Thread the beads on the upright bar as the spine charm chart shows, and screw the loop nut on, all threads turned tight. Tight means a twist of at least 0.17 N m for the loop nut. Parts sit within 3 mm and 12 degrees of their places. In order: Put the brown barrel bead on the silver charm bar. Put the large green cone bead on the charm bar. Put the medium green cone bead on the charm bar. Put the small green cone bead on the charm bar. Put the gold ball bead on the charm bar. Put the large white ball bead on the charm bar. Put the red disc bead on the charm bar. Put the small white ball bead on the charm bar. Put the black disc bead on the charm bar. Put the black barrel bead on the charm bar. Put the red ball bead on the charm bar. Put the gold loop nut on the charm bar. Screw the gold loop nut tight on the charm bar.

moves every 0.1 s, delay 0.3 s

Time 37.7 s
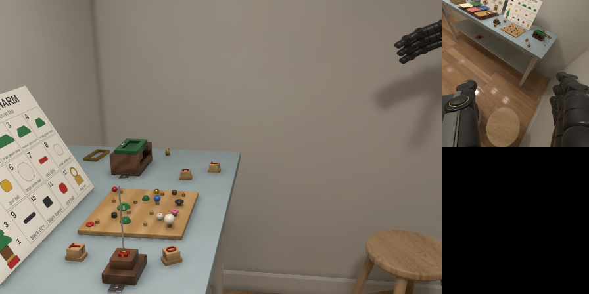C518 R650540574424558470456487589152t500408676i530590678m500590678r470590678e715387570

hold
Ri500503499r500503499
Ri500513494r500513494
Ri500520490r500520490
Ri500528483r500528483
Ri500522485r500522485
Ri500512491r500512491
Ri500506495r500506495
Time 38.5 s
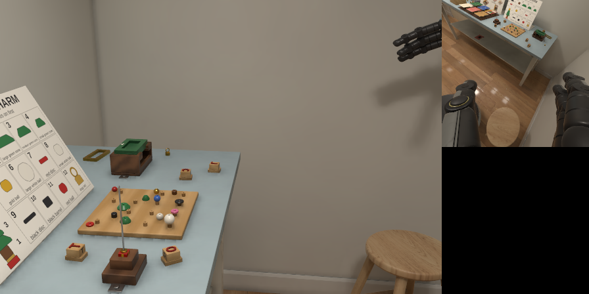C518 R650540574424558470456487589152t500408676i530610668m500590678r470610668e715387570

Ri500503497r500503497
hold
Rt500504500i500502498m500497500r500502498
R500499500t500507500m500493500
Rt500510500m500490500
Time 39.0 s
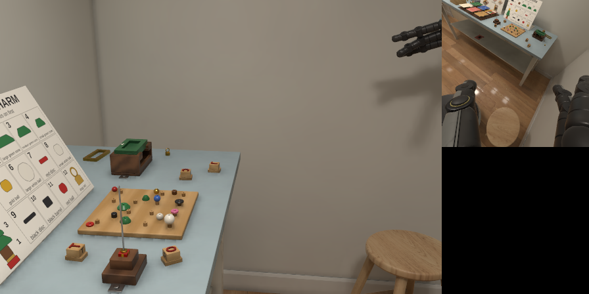C518 R650540574424558470456487589152t500407676i530622659m500590678r470622659e715387570

Rt500510500m500490500
Rt500510499m500490499
Rt500508499m500490499
Rt500507499m500489499
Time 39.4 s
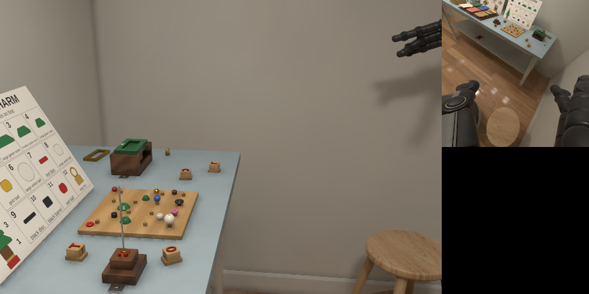C518 R650540574424558470456487589142t500416676i530622660m500581679r470622660e715387570

Rt500506500m500489500
Rt500507500m500489500
Rt500508500m500489500 B500500503
Rt500508500m500489500 B500500511
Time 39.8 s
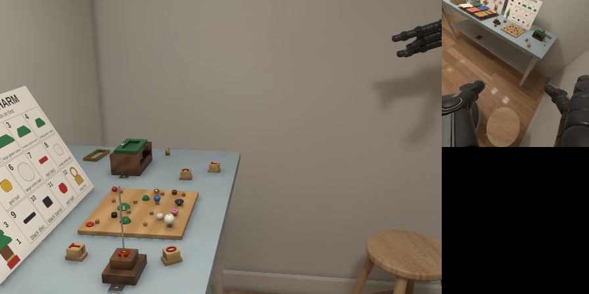C518 R650540574424558470456487589121t500425676i530622660m500570678r470622660e715387570

Rt500509500m500489500 B500500522
R499500499t500509500m500488498 B500500533
Rt500509500m500495500 B500500543
R499500499t500509500m500495498 B500500552
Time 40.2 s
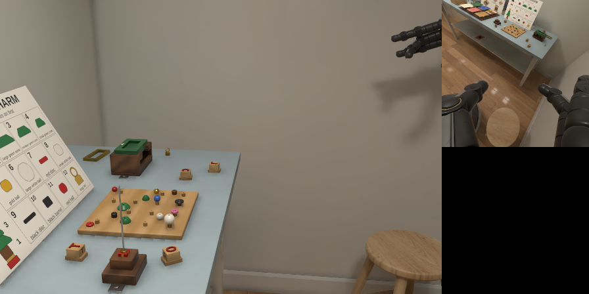C518 R649540573424558469455487588100t500433676i530622660m500556678r470622660e714387570

R499500499t500509500m500497497 B500500560
Rt500509500 B500500567
R499499499t500509496 B500500572
Rt500503500i500502498m500494499r500502498 B500500576
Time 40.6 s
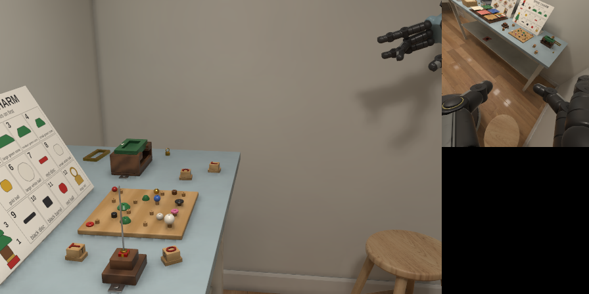C518 R633540561429558460443487581079t500443676i530622660m500546676r470622660e696387566

Ri500503497m500500499r500503497 B500500579
R500500499t500502498m500501500 B500500581
Rt500506499i500503497m500497499r500503497 B500500581
Rt500501499m500501500 B500500578
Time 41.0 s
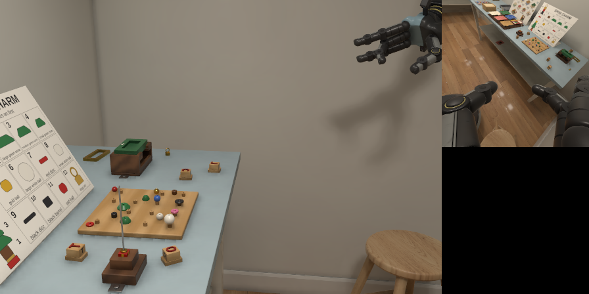C518 R613539539439558446428487568067t500451675i530621660m500541674r470621660e673387556

Rt500500499i500505496m500502501r500505496 B500500575
Rt500500498m500503501 B500500570
Ri500504496r500504496 B500500564
Rt500501498i500501499r500501499 B500500556
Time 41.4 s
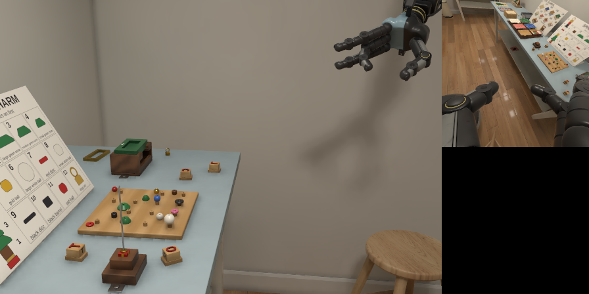C518 R596540510453558433414487550064t500454674i530621661m500541673r470621661e652387541

R501500501 B500500548
B500500539
B500500529
R500500501 B500500518
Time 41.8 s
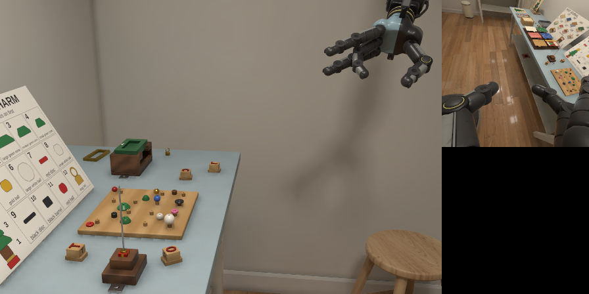C518 R589540486465558426407487534066t500454672i530625657m500543674r470625657e638387527

R500500502
B506500498
B515500491
B526500486
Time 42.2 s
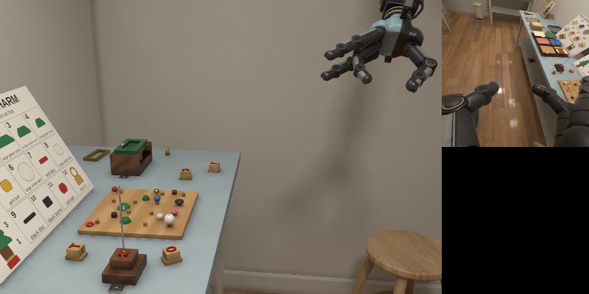C518 R587540476470558424405487527065t500455671i530625657m500543674r470625657e634387522

B535499481
B544499476
R500500501 B552499472
B560498469
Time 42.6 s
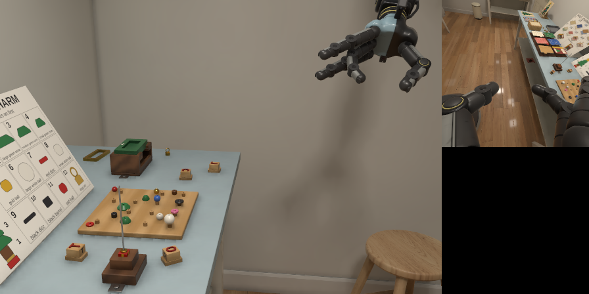C518 R580540478469558425405487529065t500455671i530625657m500543674r470625657e628387523

B566498465
B570498464
B572498463
B574497461
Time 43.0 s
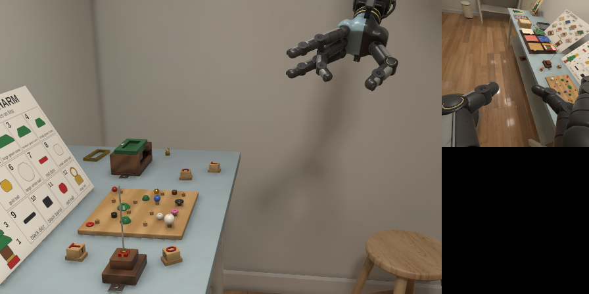C518 R562539484462558428408487537065t500455671i530625657m500543674r470625657e612387525

B573497462
B571498464
B567498467
B562498467
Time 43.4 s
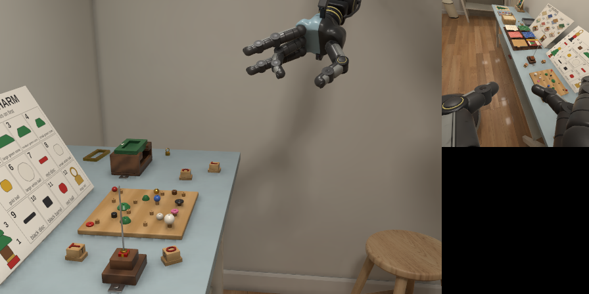C518 R538540494455558432413487547065t500455671i530625657m500543674r470625657e592387529

B556498470
B548499476
B540499481
B530499485
